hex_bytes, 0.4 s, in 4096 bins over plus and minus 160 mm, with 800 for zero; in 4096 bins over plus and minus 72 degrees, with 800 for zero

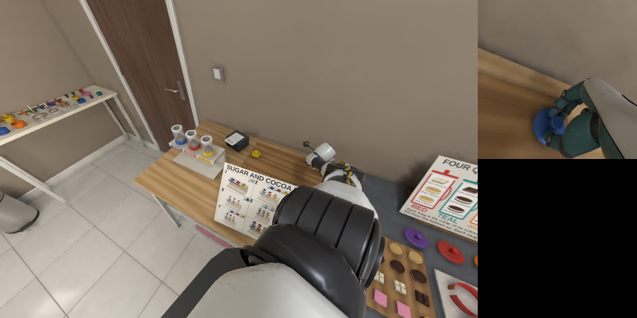R 468 721 617, 0 100 0, 73 0 69, 18, tips 15 29 124, 23 63 126, 6 63 125, -10 40 66, -22 39 60. Base. Head -49 47. Camera 757, 0 73 68, 100 0 0

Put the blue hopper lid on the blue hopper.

800800800800800800FFF8098218018017AC8038007C9801800800800800800800800800800800800
